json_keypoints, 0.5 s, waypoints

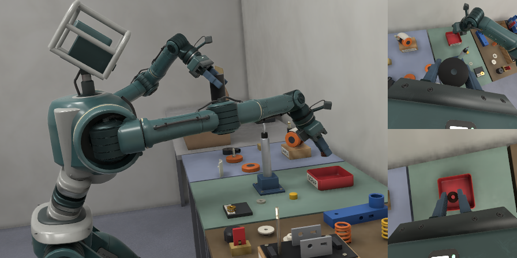R 742 -135 114, 50 -5 -87, -12 -99 -2, 25. L 483 85 357, 56 -44 -70, -62 -79 1, 52. Base. Camera -45 -1345 539, 27 94 -21, 95 -30 -11
{"right": {"points": [682.7, -129.6, 218.5, 745.1, -112.8, 114.9, 739.6, -157.4, 114.1]}, "left": {"points": [416.4, 137.6, 441.9, 460.9, 56.3, 357.5, 505.5, 113.2, 357.2]}, "base": [0.0, 0.0, 0.000]}

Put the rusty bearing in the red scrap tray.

{"right": {"points": [682.1, -129.8, 171.5, 743.1, -125.2, 67.8, 740.6, -145.2, 67.5]}, "left": {"points": [415.2, 138.0, 444.4, 462.8, 60.6, 360.0, 501.3, 109.6, 359.7]}}
